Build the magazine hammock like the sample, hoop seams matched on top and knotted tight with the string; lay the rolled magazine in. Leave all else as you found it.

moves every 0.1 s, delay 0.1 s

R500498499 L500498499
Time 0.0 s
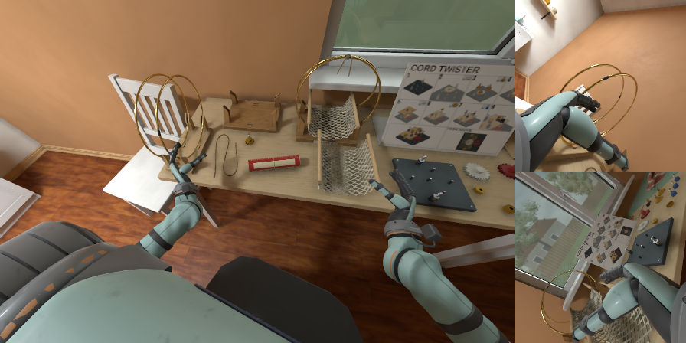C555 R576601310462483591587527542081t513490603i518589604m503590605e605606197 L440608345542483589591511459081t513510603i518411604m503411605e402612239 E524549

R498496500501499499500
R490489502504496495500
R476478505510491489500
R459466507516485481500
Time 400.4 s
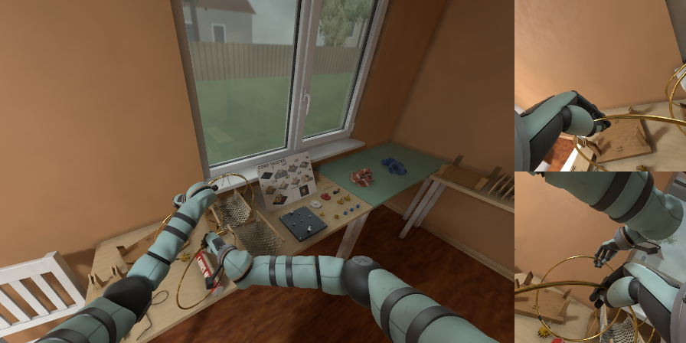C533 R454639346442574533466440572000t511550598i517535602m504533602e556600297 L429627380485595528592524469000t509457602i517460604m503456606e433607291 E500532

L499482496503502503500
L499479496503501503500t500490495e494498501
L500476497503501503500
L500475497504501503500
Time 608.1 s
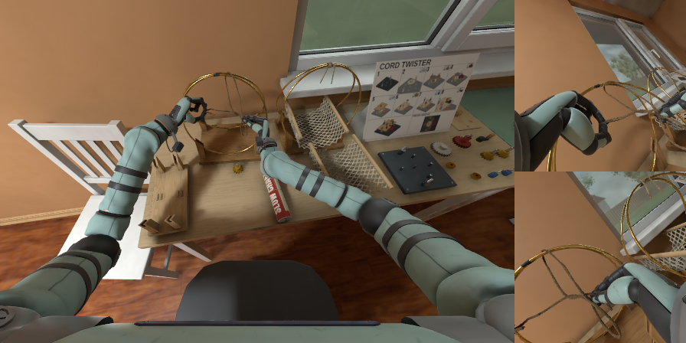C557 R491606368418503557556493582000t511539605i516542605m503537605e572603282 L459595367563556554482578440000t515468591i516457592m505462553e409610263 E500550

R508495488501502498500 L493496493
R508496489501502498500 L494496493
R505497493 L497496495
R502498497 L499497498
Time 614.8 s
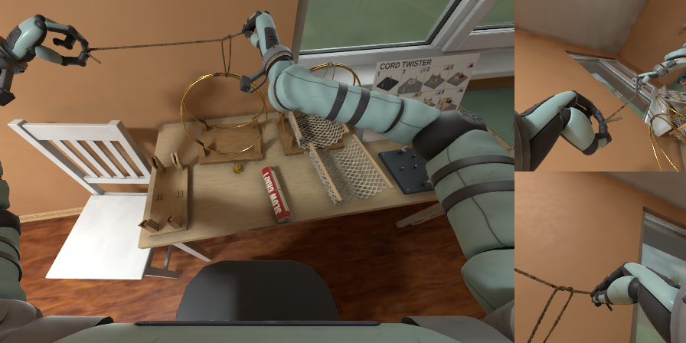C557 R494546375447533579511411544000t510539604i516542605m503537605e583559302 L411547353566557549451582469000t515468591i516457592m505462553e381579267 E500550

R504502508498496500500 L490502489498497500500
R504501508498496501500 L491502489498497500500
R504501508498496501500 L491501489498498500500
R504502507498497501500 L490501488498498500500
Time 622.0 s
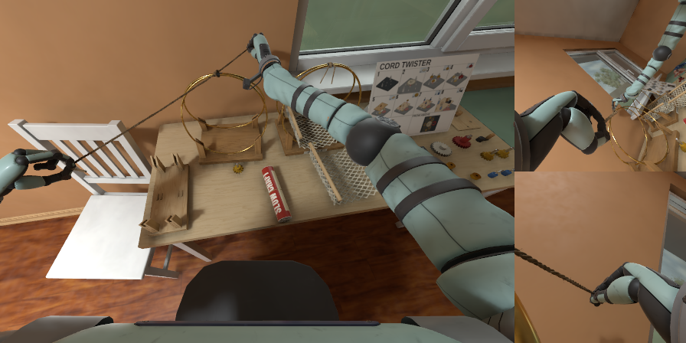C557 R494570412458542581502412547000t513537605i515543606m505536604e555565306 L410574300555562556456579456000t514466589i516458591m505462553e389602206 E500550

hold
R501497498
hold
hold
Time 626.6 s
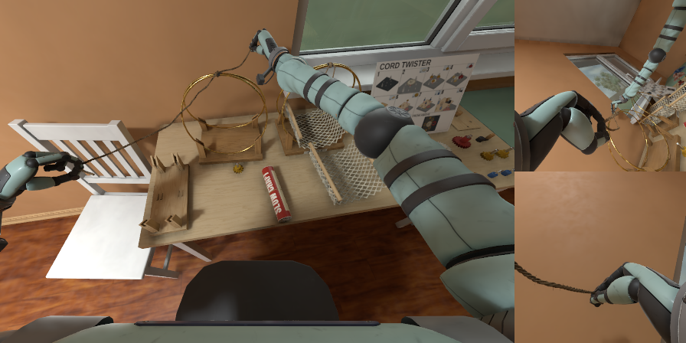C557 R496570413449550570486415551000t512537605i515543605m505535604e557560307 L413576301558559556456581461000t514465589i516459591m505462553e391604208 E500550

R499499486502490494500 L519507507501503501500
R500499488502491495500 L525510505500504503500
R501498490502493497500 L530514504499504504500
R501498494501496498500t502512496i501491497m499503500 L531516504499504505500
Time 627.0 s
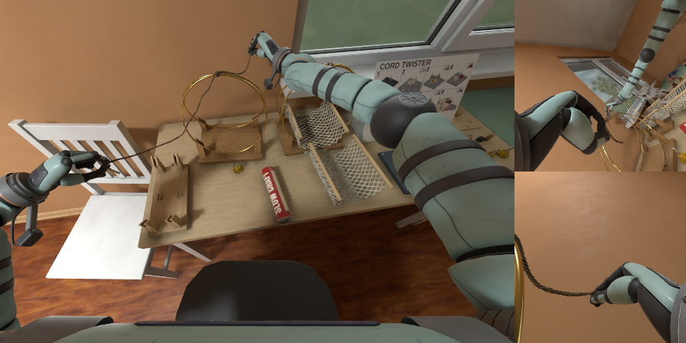C557 R495570408444552564471415544000t512537605i515543605m505535604e562554308 L421580304560559554453581465000t514465589i516459591m505462553e393608212 E500550

R502497496499498499500t500493500i502505500m499516502 L532516504499505505500
R508492494497498499500t500481500i501516500m500524502 L532516504498505505500
R515487491495496497500t501482499i501518500m499525503 L532516504498504505500
R519484488493495496500t501483498i501517499m500515500 L533516504498504505500
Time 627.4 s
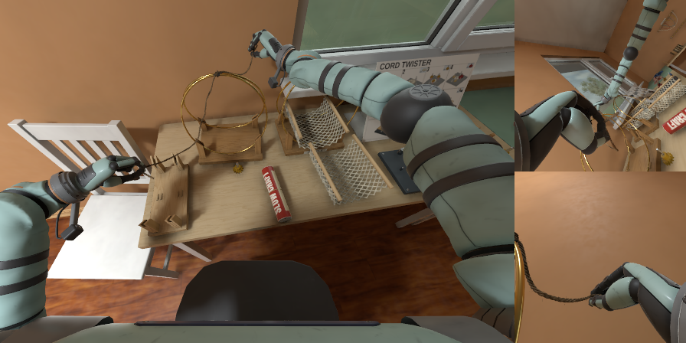C557 R498569406442555560466417544009t512529606i517549607m504551606e565551308 L437589307559565548444576467000t514465589i516459591m505462553e396610215 E500550

R520485488493495496500t500492499i501509499 L531515503499504504500
R513490492m500501499 L527513503499504504500
R504495496498499499500 L521510502499503503500e507506511
L512505501499502502500t502497498i501503497m500500502e506504507
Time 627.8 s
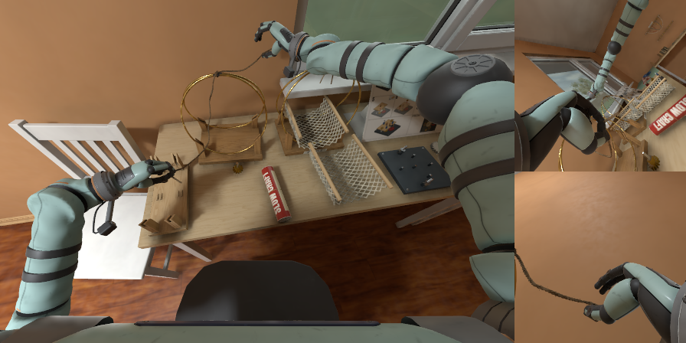C557 R504564402441562552460422548032t513517604i518561605m504561605e572540307 L449596309558569544437572469000t514465589i516459591m505462553e399613219 E500550

Lt501507501i499491499m500501506e502501504
Rt500501500 Lt500513500i498483500
Lt500515502i497482501m500501507
Lt500512501m500500505
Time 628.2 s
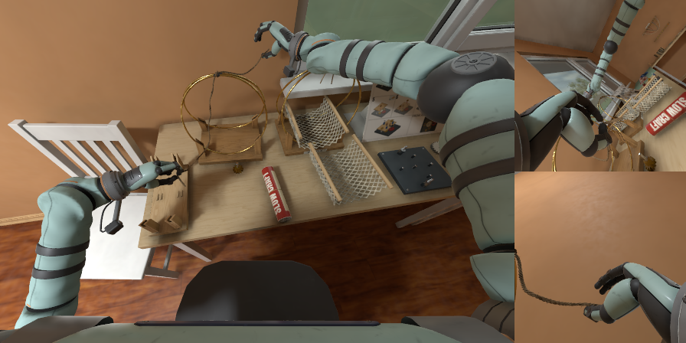C557 R503565402442563551459423549032t513517604i518561605m504561605e572539307 L451597309557570542436571469005t514473590i515448591m505464558e401614221 E500550

Lt500505500i499495500m500500504
Lt500501500i500499500
L499498498i500501500
L493493492
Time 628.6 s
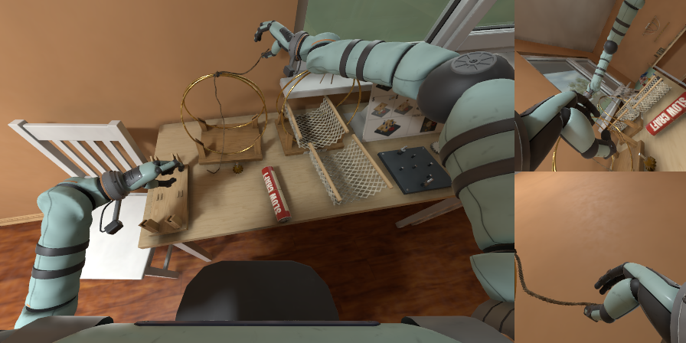C557 R503565402442563551459423549031t513518604i518561605m504561605e572539307 L451597309557570542436571469016t514480590i514440591m505464562e400614221 E500550

L485487484500502500500
L480483478499503499500
L478482477499503499500
L486488485
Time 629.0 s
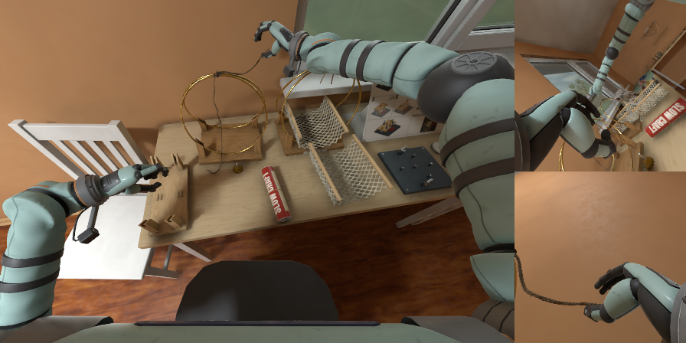C557 R503565402442563551459423549031t513518604i518561605m504561605e572539307 L444592302559570540436571470015t514480591i514441592m505464562e395610216 E500550

L496495494
hold
hold
hold
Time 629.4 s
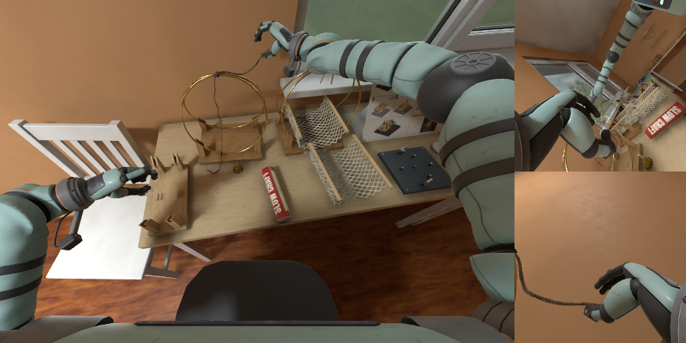C557 R503565402442563551459423549031t513518604i518561605m504561605e572539307 L441590299559570540436571471015t514480591i514441592m505464562e393608213 E500550

hold
L500499499
hold
hold
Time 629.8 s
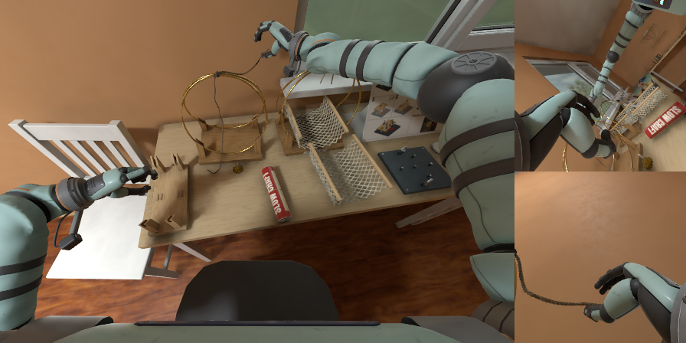C557 R503565402442563551459423549031t513518604i518561605m504561605e572539307 L441590299559570540436571471015t514480591i514441592m505464562e393608213 E500550

hold
hold
hold
hold
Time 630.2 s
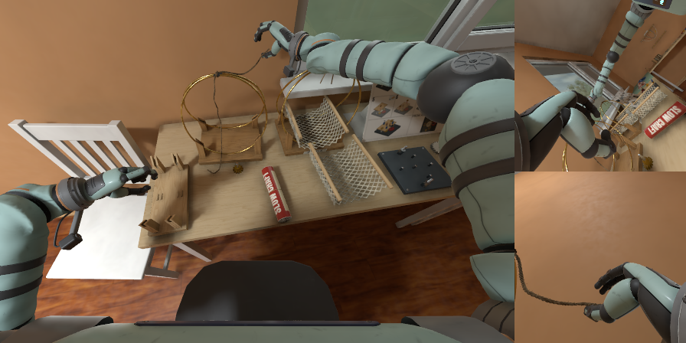C557 R503565402442563551459423549031t513518604i518561605m504561605e572539307 L441590300559570539436571471015t514480591i514441592m505464562e393608213 E500550

hold
hold
hold
hold
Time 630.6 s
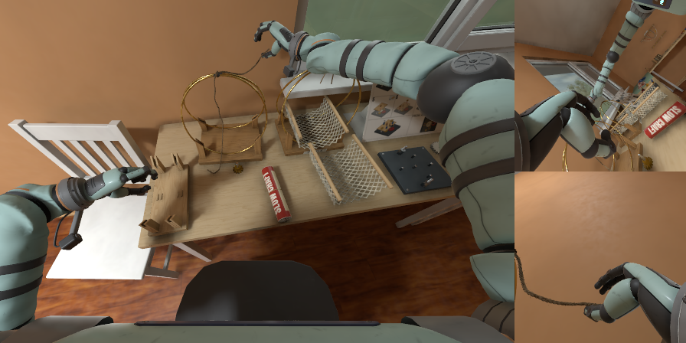C557 R503565402442563551459423549031t513518604i518561605m504561605e572539307 L441590300559570539436571471015t514480591i514441592m505464562e393608213 E500550

hold
hold
hold
hold
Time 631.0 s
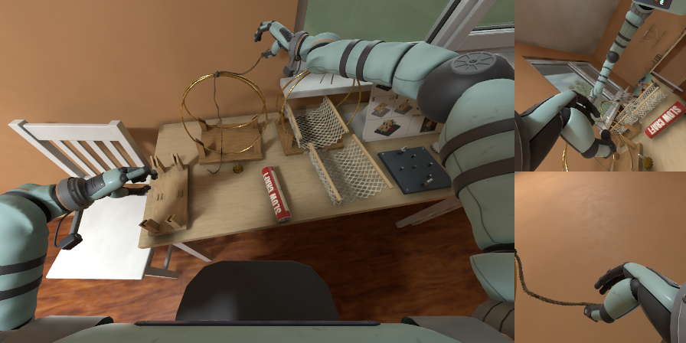C557 R503565402442563551459423549031t513518604i518561605m504561605e572539307 L441590300559570540436571471015t514480591i514441592m505464562e393608213 E500550

hold
hold
R510492491500501501500
R520485483501502501500
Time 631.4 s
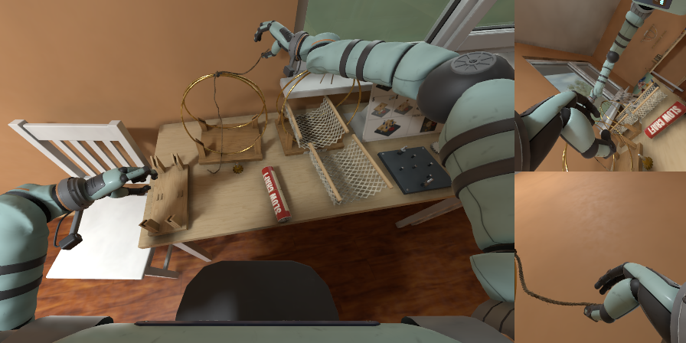C557 R504564402442563551460423549031t513518604i518561605m504561605e572539307 L441590300559570539436571471015t514480591i514441592m505464562e393608213 E500550

R527480477501502501500
R529478475500502502500
R525481476500503502500
R522485477500503502500
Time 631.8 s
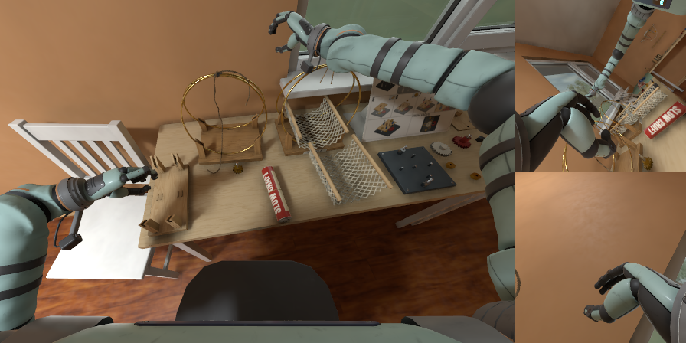C557 R515556393443561554463421550031t513518604i518561605m504561605e590540301 L441590300559570540436571471015t514480591i514441592m505464562e392608213 E500550

R524488477499504503500 L500499500
R529492474497508505500
R533498474496512507500
R531505477495514509500
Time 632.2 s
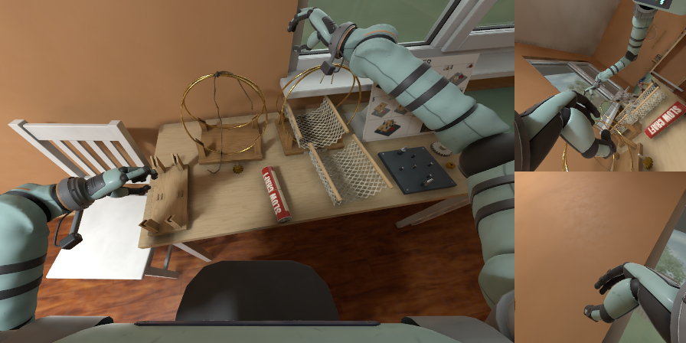C557 R526552383445560558473422556031t513518604i518561605m504561605e602562293 L441590300559570539436571471015t514480591i514441592m505464562e393608213 E500550

R527511480494514509500
R524514482493514509500
R522515482493514509500
R522515482493514510500
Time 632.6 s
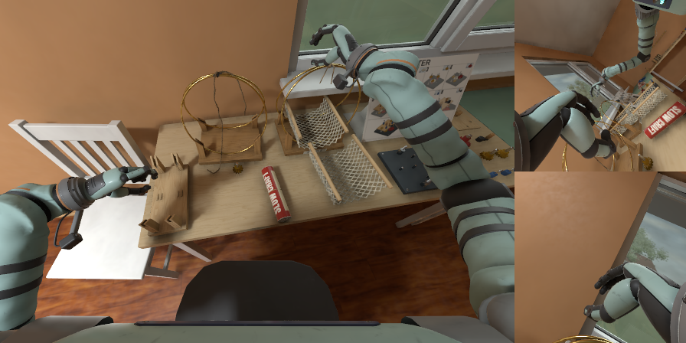C557 R538557375450559563496425566031t513518604i518561605m504561605e604581283 L441590300559570539436571471015t514480591i514441592m505464562e392608213 E500550

R523515482493515510500
R523515482493515509500
R522515482493514509500
R522514482493514509500
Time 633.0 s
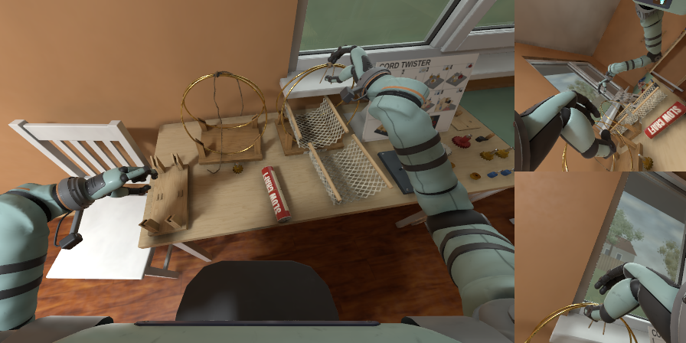C557 R549564367457559568521434572031t513518604i518561605m504561605e602594274 L441590300559570539436571471015t514480591i514441592m505464562e392608213 E500550

R522514482493514509500
R522515483493514509500
R521515483493514509500
R521515482493514509500e491515486
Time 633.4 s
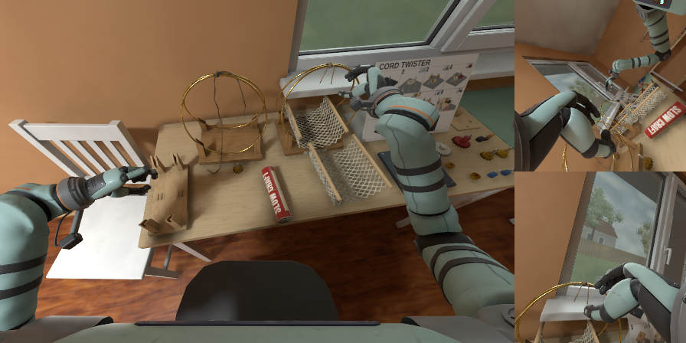C557 R560571360463561570545445571031t513518604i518561605m504561605e599603266 L441590300559570539436571471015t514480591i514441592m505464562e392608214 E500550

R522515482493514509500
R522514483493514509500
R521514483492514509500
R521514483492514509500
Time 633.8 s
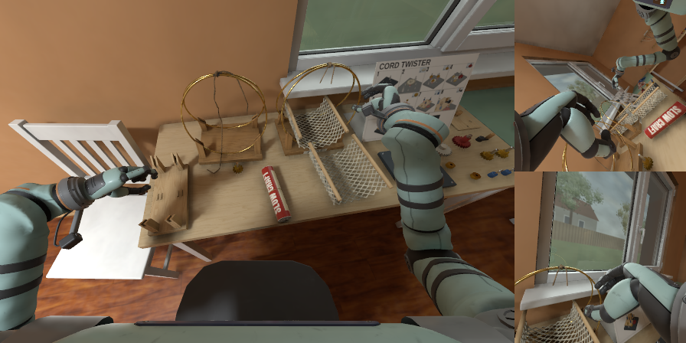C557 R569576353469563571563458565031t513518604i518561605m504561605e595610259 L441590300559570539436571471015t514480591i514441592m505464562e392608214 E500550

R522515483493514509500
R522514483493514509500
R521514483493514509500e485509494
R521514483493514509500e485508495
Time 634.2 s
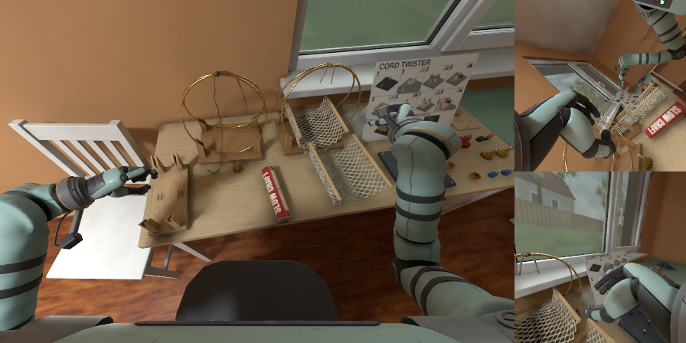C557 R581584345476568570582476552031t513518604i518561605m504561605e589615255 L441590300559570539436571471015t514480591i514441592m505464562e392608214 E500550

R522515484493515510500e484507497
R522515484493515510500
R522519485493513509500
R522529488494511507500
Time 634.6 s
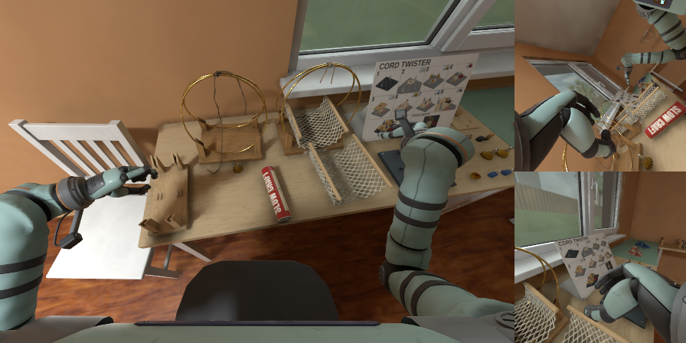C557 R592591337481572567594493534031t513518604i518561605m504561605e582618252 L441590300559570539436571471015t514480591i514441592m505464562e392608214 E500550

R521538493495509505500e502505477
R517542499497505503500e510503473
R513540502e512501474
R509532503e509501480
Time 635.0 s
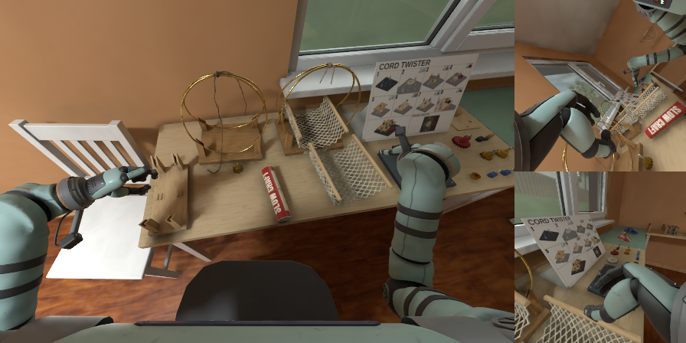C557 R600609335483574565597501524031t513518604i518561605m504561605e582621243 L441590300559570540436571471015t514480591i514441592m505464562e392608214 E500550

R506521502e505500488
R502510500e502500494
Re501500498
R500498499
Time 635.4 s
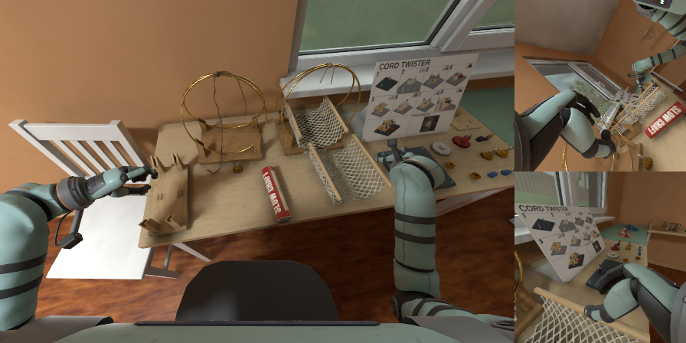C557 R602617336483574565597501524031t513518604i518561605m504561605e585621237 L441590300559570539436571471015t514480591i514441592m505464562e392608214 E500550

hold
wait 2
R500499500
R499499500
R499499500
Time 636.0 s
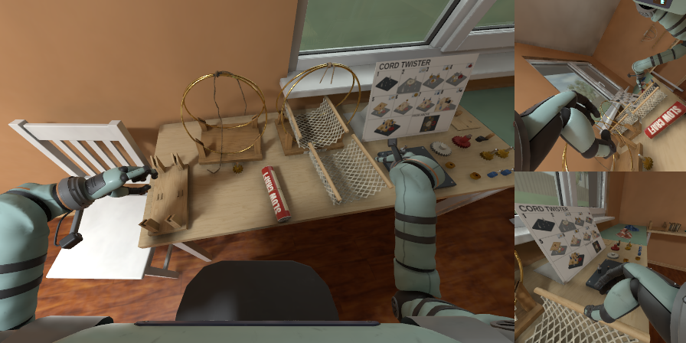C557 R602617336483574565597501524031t513518604i518561605m504561605e585621237 L441590300559570540436571471015t514480591i514441592m505464562e392608214 E500550

hold
hold
R498509505
R496519512
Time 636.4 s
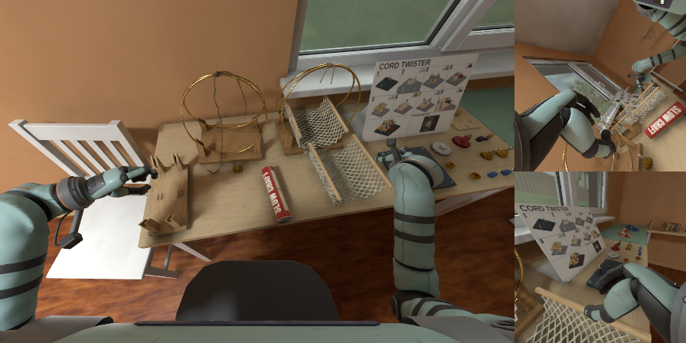C557 R602617337483574565597501524031t513518604i518561605m504561605e585621237 L441590300559570540436571471015t514480591i514441592m505464562e392608214 E500550

R495520515
R496518514
R496516513
R496514512e502498506
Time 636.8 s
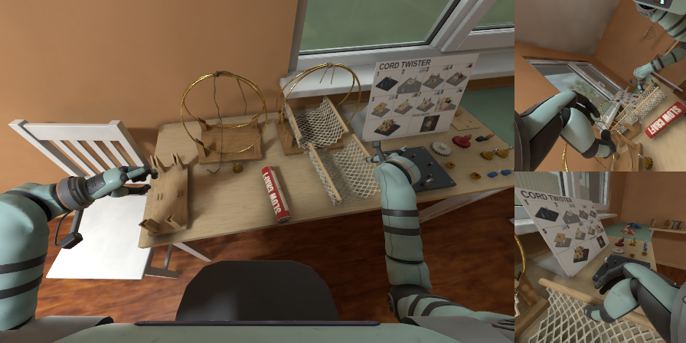C557 R600626344483574565597501524031t513518604i518561605m504561605e584621239 L441590300559570539436571471015t514480591i514441592m505464562e392608214 E500550

R498507507e503498504
R500501501
R500499499
Rt500503500i500497500m500497500
Rt500505500i500495500m500495500
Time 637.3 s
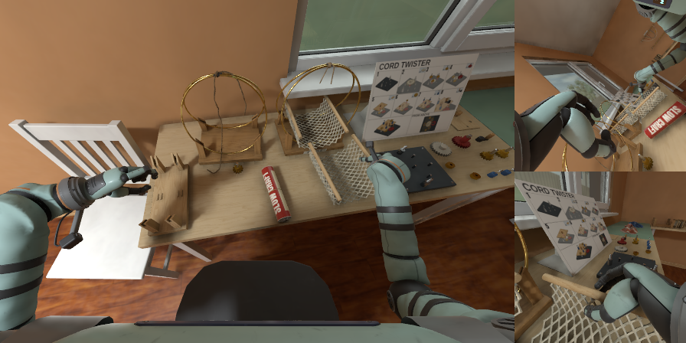C557 R599630346483574565597501524031t513518604i518561605m504561605e584621241 L441590300559570540436571471015t514480591i514441592m505464562e392608214 E500550

Ri500495500m500495500
Rt500504500i500495500m500495500
Rt500504500i500495500m500495500
Rt500504500i500495500m500495500
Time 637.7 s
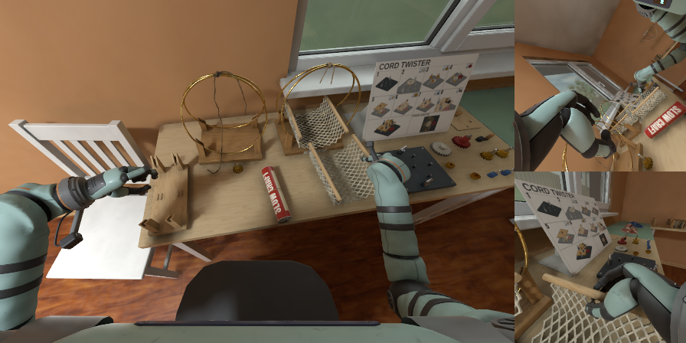C557 R599630346483574565597501524021t513522604i518556605m504556605e584621241 L441590300559570539436571471015t514480591i514441592m505464562e392608214 E500550

Rt500504500i500495500m500495500
Rt500504500i500494500m500495500
Rt500504500i500494500m500495500
Rt500504500i500494500m500495500
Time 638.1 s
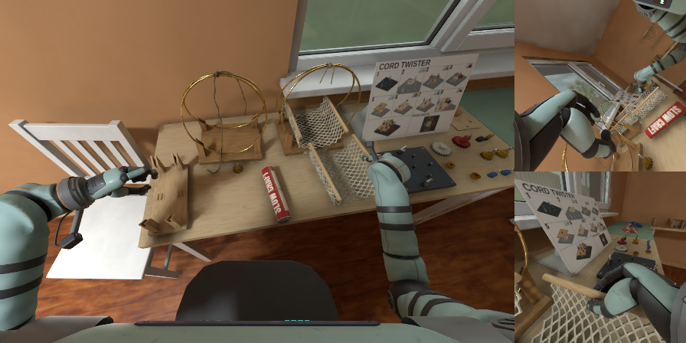C557 R599630346483574565597501524011t513527605i518551606m504550605e584621241 L441590300559570540436571471015t514480591i514441592m505464562e392608214 E500550

Rt500505500i500494500m500495500
Rt500505500i500495500m500495500
Rt501512496i499491496m500497498
Rt503525488i498483491m500494495
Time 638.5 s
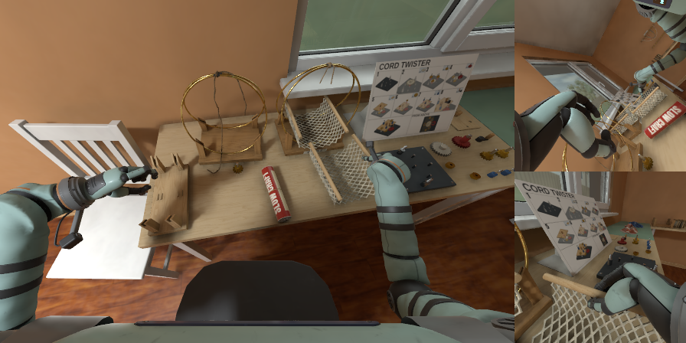C557 R599630346483574565597501524004t513529605i518546606m504545606e584621241 L441590300559570540436571471015t514480591i514441592m505464562e392608214 E500550

Rt505534480i498477486m500491493
Ri498479487
Rt504532482i497477487m501489495
hold
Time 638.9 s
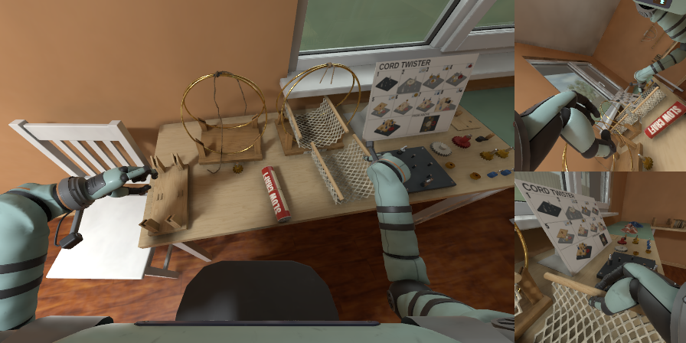C557 R599630346483574565597501524000t513532604i518544605m502544604e584621241 L441590300559570539436571471015t514480591i514441592m505464562e392608214 E500550

Ri498477487
R501498498500500501500
R502495493499500504500
R503490488499500507500
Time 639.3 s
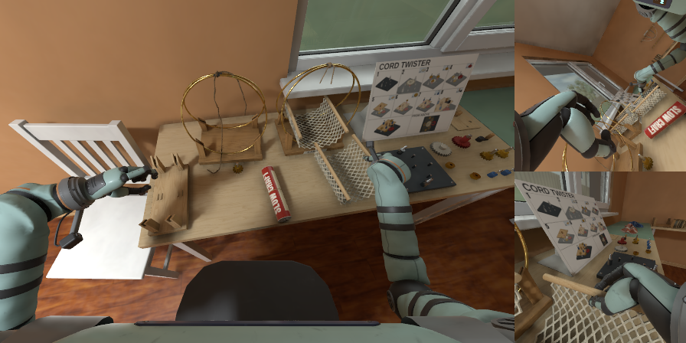C557 R599630346483574565597501524000t513532604i518544605m501543604e584621241 L441590300559570540436571471015t514480591i514441592m505464562e392608214 E500550

R502487485498500508500
R501485484498499508500
R497480486498499508500
R493476487498500507500t506533481i498480488m503489493
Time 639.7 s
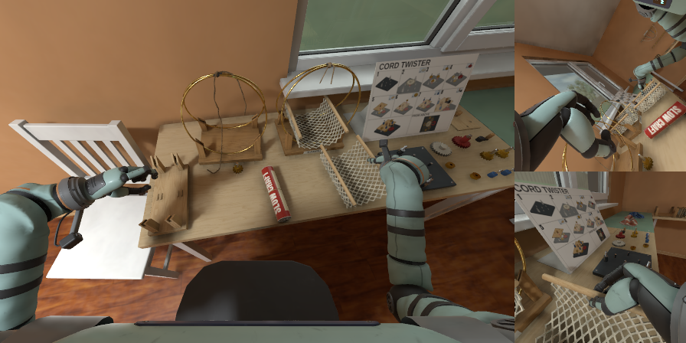C557 R599625340474573563596513524000t511532604i518542605m501544605e583621239 L441590300559570539436571471015t514480591i514441592m505464562e392608214 E500550

R487475488498502506500e488502509
R480477489499503505500e484503510
R471481490499504503500e484503509 L500499499
R463484491499506501500i498483490m499486493e487502508
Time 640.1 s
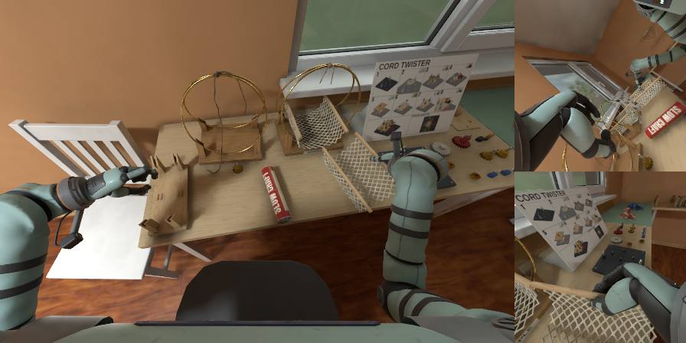C557 R593615335469572562595522522000t510532604i518541604m506546605e578622242 L441590300559570539436571471015t514480591i514441592m505464562e392608214 E500550

R460486492500507500500e487501508
R461487492500507501500t511531482i498485492m499483491e484501510
R467488493500506501500e479502510
R475491495500504500500
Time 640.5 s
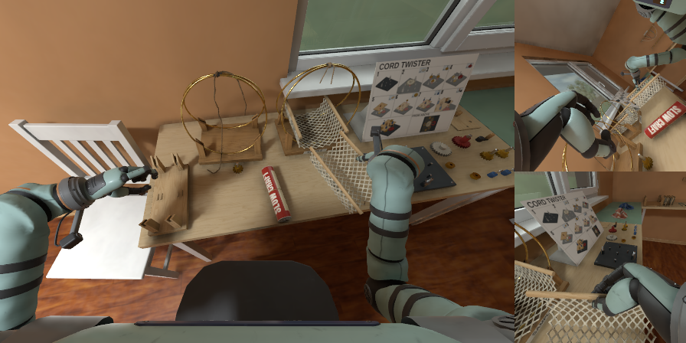C557 R577610332475572564597523512000t508533603i518540604m501546606e572623245 L441590300559570539436571471015t514480591i514441592m505464562e393608214 E500550

R486495497
R496497498500501501500t510532481i498484490m501485491
hold
hold
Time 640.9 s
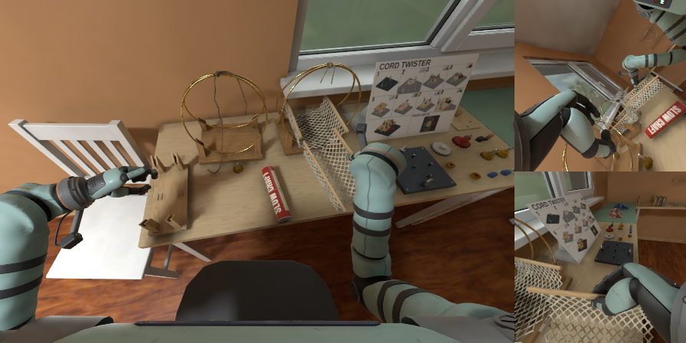C557 R571607331477572566597523509000t509532603i518539604m504546605e566623247 L441590300559570539436571471015t514480591i514441592m505464562e393608214 E500550

Rt511532481i498485491
hold
R500499499
R501500499
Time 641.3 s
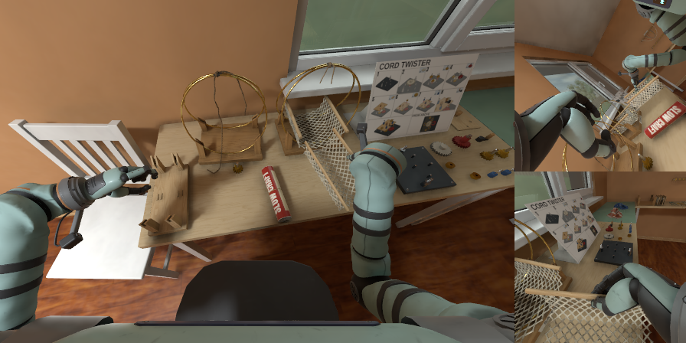C557 R571607331477572566597523508000t509533603i518539603m504546605e566623247 L441590300559570539436571471015t514480591i514441592m505464562e393608214 E500550

R501500499t512532481
hold
hold
R501496499500503502500
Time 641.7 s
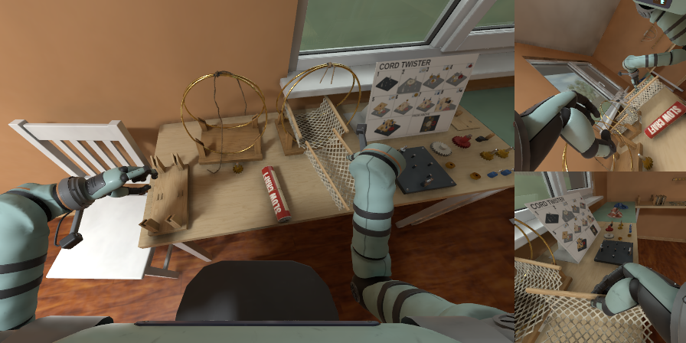C557 R571608331477572566597523508000t510533604i518539604m504546605e566623247 L441590300559570540436571471015t514480591i514441592m505464562e393608214 E500550

R502494498501506504500
R503492498502509506500t513533481i498485492
R504490498502511507500
R503489498502512507500e484497511
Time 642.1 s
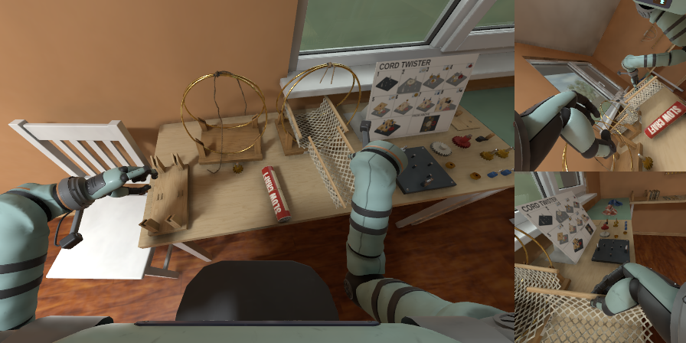C557 R571606330479570569596528501000t510533604i518539604m504546605e561623249 L441590300559570539436571471015t514480591i514441592m505464562e393608214 E500550

R503489498503513508500e490496512
R504490499503513507500e491496512
R504491499502511506500e491496511
R502492499502508506500e493496509
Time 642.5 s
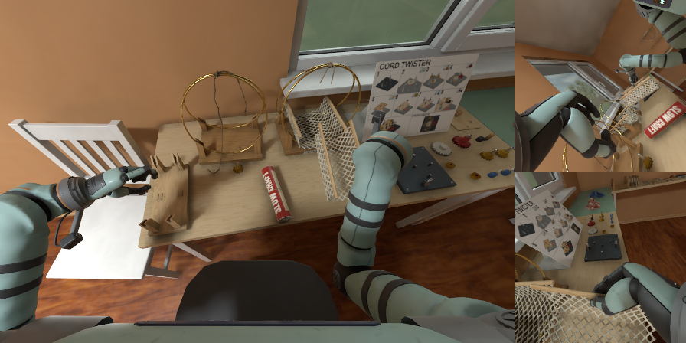C557 R573602330486565575591538484000t511533604i518540604m504545605e556621254 L441590300559570539436571471015t514480591i514441592m505464562e393608214 E500550

R501494498501506504500e495497506
R502496498500504502500e497499503
Re498500501
Rt513533480i498484491m500484491
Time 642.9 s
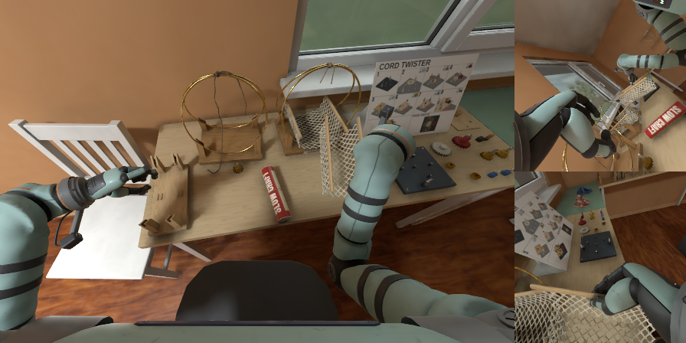C557 R574600330489563577587544476000t511533604i518540604m504546605e553620256 L441590300559570540436571471015t514480591i514441592m505464562e393608214 E500550

hold
hold
hold
R501498499
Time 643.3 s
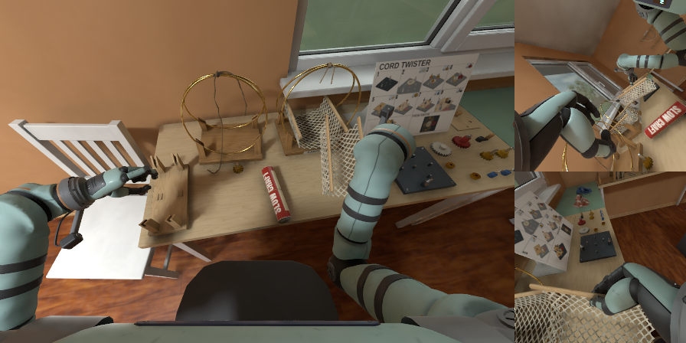C557 R574600330489563577587544476000t511533604i518540604m505545605e553620256 L441590300559570539436571471015t514480591i514441592m505464562e393608214 E500550

hold
R501498499
hold
Rm500484490
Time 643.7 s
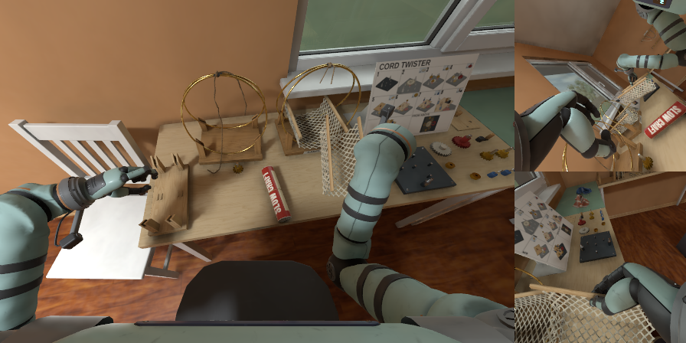C557 R574600330489563577587544476000t512533604i518540604m505545605e553620257 L441590300559570539436571471015t514480591i514441592m505464562e393608214 E500550

hold
R501498499501500501500 B499502500
B497510501
Rt513533479m501486491 B493521504
